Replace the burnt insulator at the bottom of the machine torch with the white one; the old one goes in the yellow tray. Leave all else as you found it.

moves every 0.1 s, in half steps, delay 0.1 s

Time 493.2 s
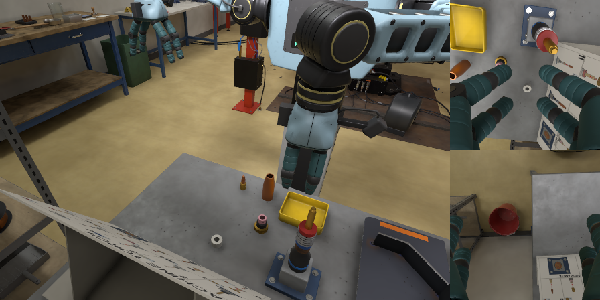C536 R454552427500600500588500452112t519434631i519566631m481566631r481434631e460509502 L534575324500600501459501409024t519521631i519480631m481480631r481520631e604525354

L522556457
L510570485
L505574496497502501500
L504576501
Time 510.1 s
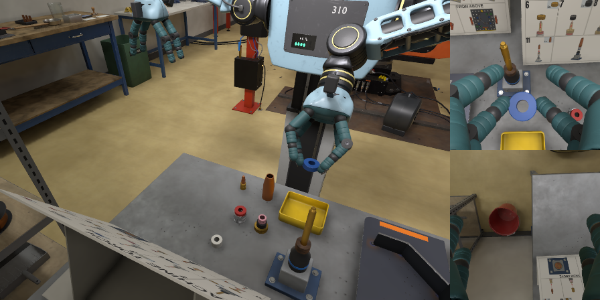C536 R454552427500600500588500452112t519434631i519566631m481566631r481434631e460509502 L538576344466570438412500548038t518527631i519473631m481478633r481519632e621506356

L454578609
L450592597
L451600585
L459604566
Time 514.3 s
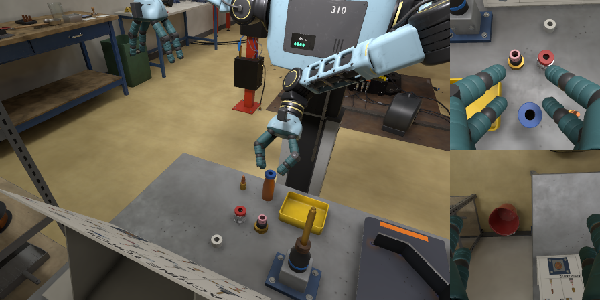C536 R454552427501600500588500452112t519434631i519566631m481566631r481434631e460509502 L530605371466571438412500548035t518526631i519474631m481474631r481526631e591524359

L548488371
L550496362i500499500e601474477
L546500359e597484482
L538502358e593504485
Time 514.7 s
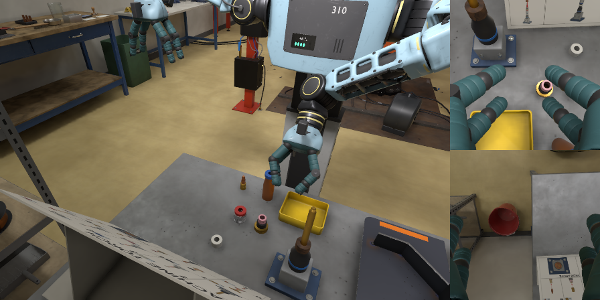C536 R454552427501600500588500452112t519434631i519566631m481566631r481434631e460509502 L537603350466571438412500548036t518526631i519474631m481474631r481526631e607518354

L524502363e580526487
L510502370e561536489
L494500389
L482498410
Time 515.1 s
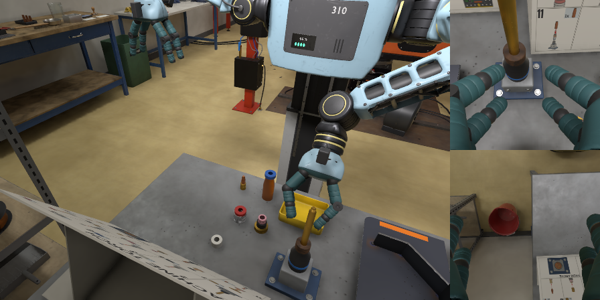C536 R454552427500600500588500452112t519434631i519566631m481566631r481434631e460509502 L539603326466571439412500548036t518526631i519474631m481474631r481526631e621521351

L478500434
L477498452
L485498473
hold
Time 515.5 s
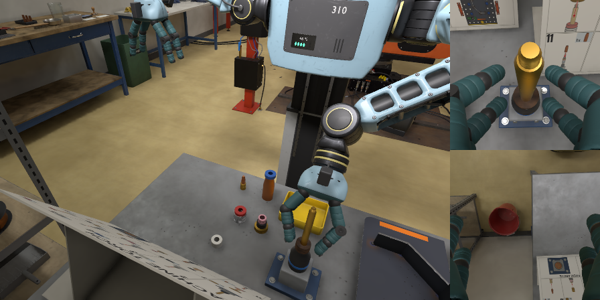C536 R454552427500600500588500452112t519434631i519566631m481566631r481434631e460509502 L536603317466571438412500548036t518526631i519474631m481474631r481526631e620523351

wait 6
L502498501
hold
hold
L502500501m500506500r500495500
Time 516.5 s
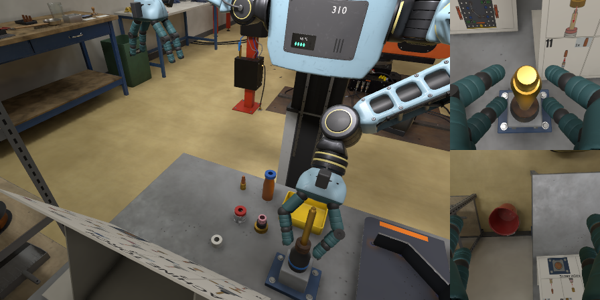C536 R454552427500600500588500452112t519434631i519566631m481566631r481434631e460509502 L535603316466571438412500548036t518526631i519474631m481474631r481526631e619523351

hold
Lm500506500r500495500
Lm500506500r500495500
Lm500506500r500495500
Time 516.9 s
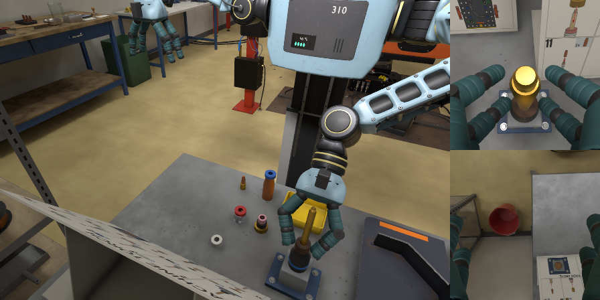C536 R454552427500600500588500452112t519434631i519566631m481566631r481434631e460509502 L535603316466571438412500548036t518526631i519474631m481479631r481521631e619523351

Lm500506500r500495500
L502498501m500507499r500495500
Lm500508498r500495500
Lm500510497r500494500
hold
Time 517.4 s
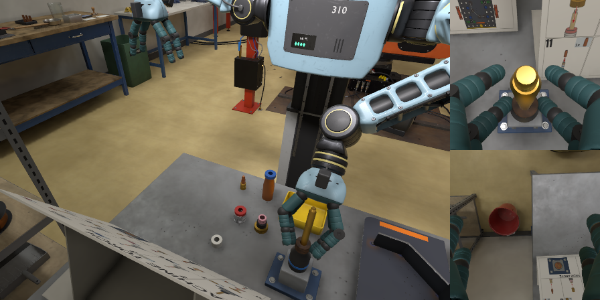C536 R454552427500600500588500452112t519434631i519566631m481566631r481434631e460509502 L535603316466571438412500548036t518526631i519474631m481481632r481520632e619523351

hold
L502486501
L502470501
L502452501
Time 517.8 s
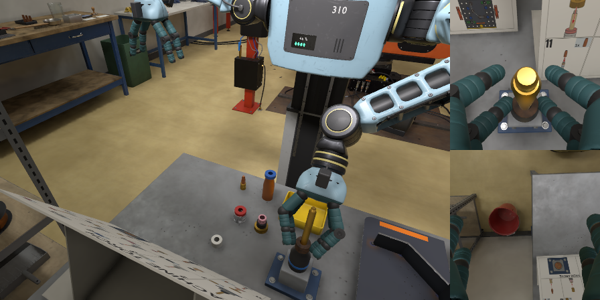C536 R454552427500600500588500452112t519434631i519566631m481566631r481434631e460509502 L535602316466571438412500548036t518526631i519474631m481482632r481520633e619523351

L502440501
L502432501e512460508
L501430503
L501430503
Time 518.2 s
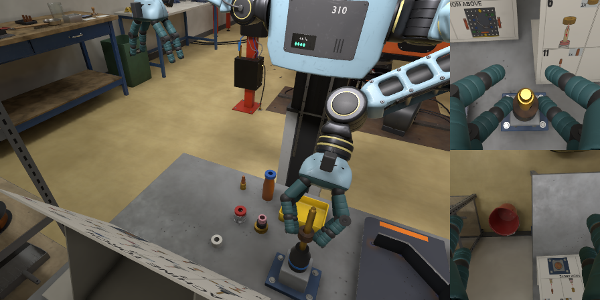C536 R454552427500600500588500452112t519434631i519566631m481566631r481434631e460509502 L535593316466571438412500548036t518526631i519474631m481482632r481520633e621518352

L501430503
L502430501
L502430501
L502436501
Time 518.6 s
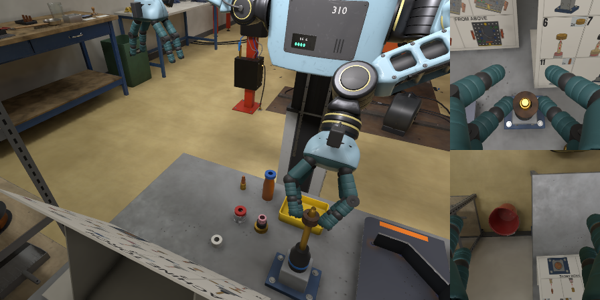C536 R454552427500600500588500452112t519434631i519566631m481566631r481434631e460509502 L535582316466571438412500548036t518526631i519474631m481482632r481520633e624512353

L502444501
L502462501
hold
hold
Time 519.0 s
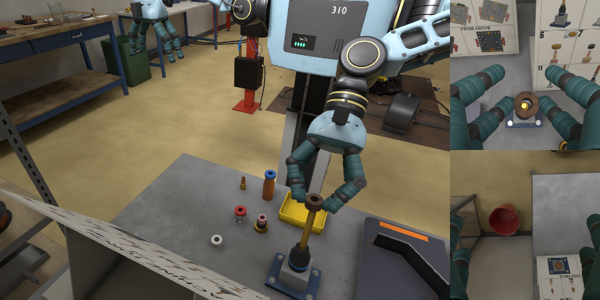C536 R454552427500600500588500452112t519434631i519566631m481566631r481434631e460509502 L535574316466571438412500548036t518526631i519474631m481483632r481521633e626509355

hold
hold
L511492520e504488505
L518486541503500499500
L529486574504500498500
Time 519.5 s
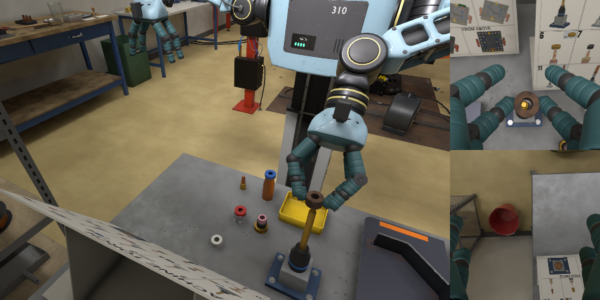C536 R454552427500600500588500452112t519434631i519566631m481566631r481434631e460509502 L535573317466571438412500548036t518526631i519474631m481483632r481521634e626508355

L537492601508500496500
L544510618509500494500
L547532622512500494500e511492505
L544562616513500492500e495504497
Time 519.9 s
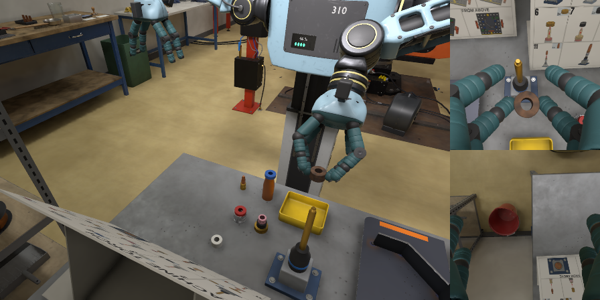C536 R454552427501600500588500452112t519434631i519566631m481566631r481434631e460509502 L541573333467574441412500548036t518526631i519474631m481483632r481521634e630505357

L540586603513500492500e481518489
L533608589513500492500e467534482
L530622577515500493500e459550479
L526630564515500493500e454562478
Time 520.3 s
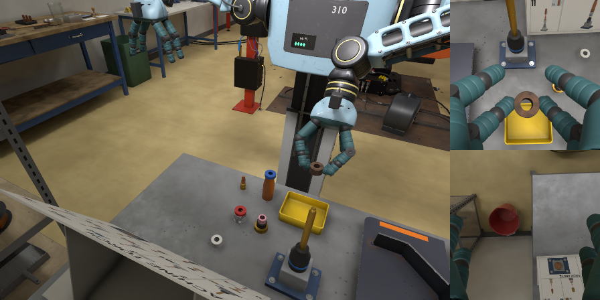C536 R454552427500600500588500452112t519434631i519566631m481566631r481434631e460509502 L548589350471579446412500548036t518526631i519474631m481483632r481521634e626509355

L523632555515500493500e453570480
L518626544511500495500e457572482
L514616532509500497500e463570487
L510596521507502497500
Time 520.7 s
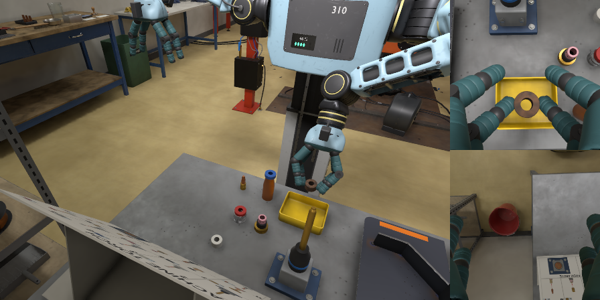C536 R454552427500600500588500452112t519434631i519566631m481566631r481434631e460509502 L550610358474583452412500548036t518526631i519474631m481483632r481521634e619520352

L506572512
L505544506
hold
hold
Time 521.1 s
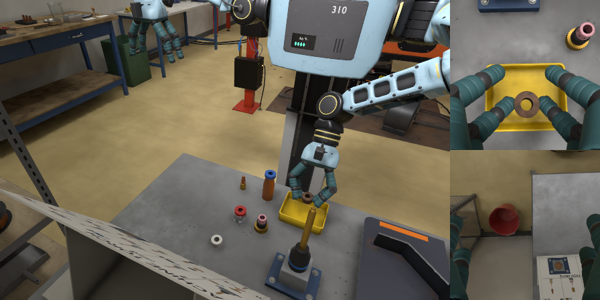C536 R454552427500600500588500452112t519434631i519566631m481566631r481434631e460509502 L551620359474585453413500549036t518526631i519474631m481483632r481521634e616527351

hold
hold
L504516505
L504532508
L506548509
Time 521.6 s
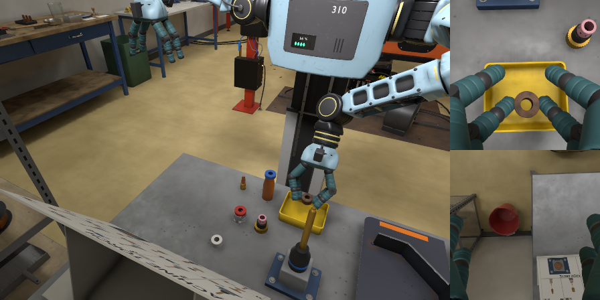C536 R454552427500600500588500452112t519434631i519566631m481566631r481434631e460509502 L551621359474585453413500549036t518526631i519474631m481483632r481521634e616527351

L504552505
L504546505
L503534502
L503520502
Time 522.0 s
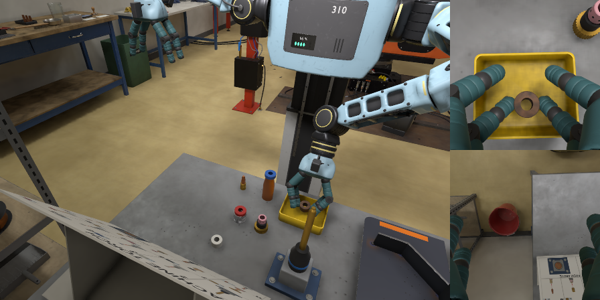C536 R454552427500600500588500452112t519434631i519566631m481566631r481434631e460509502 L551629360474585453413500549036t518526631i519474631m481483632r481521634e613534351

hold
hold
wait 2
L502500501m500501500r500497499
Lm500500501r500501500
